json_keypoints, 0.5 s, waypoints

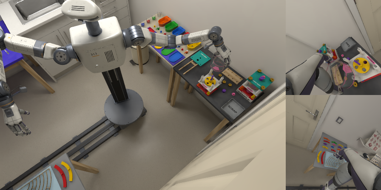R 390 -487 405, 0 0 -100, 100 0 0, 96, tips 15 -12 123, 21 106 124, 4 106 125, -13 107 122, -28 104 102. L 272 773 247, -7 13 -99, -90 -43 0, 88, tips 15 3 124, 24 -100 126, 6 -98 125, -10 -43 56, -22 -42 51. Base. Camera 891 60 1276, -46 9 -88, 30 95 -6
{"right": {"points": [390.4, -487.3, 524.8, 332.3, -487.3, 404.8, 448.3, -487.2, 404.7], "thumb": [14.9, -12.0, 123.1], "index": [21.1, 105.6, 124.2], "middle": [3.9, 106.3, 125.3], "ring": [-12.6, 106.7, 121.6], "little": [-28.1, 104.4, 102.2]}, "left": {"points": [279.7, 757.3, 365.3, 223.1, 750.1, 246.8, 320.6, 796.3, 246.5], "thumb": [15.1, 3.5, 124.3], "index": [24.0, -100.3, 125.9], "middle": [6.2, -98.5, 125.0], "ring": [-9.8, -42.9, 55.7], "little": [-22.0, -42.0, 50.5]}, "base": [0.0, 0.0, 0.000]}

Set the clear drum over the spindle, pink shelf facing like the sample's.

{"right": {"points": [390.4, -487.4, 524.7, 332.4, -487.3, 404.7, 448.4, -487.2, 404.7]}, "left": {"points": [326.4, 699.9, 321.0, 278.7, 711.3, 202.0, 371.0, 723.0, 202.5], "thumb": [14.9, -11.4, 125.5], "index": [23.7, -96.1, 127.8], "middle": [6.2, -87.9, 125.1], "ring": [-9.9, -43.1, 55.6], "little": [-21.3, -41.1, 51.2]}}
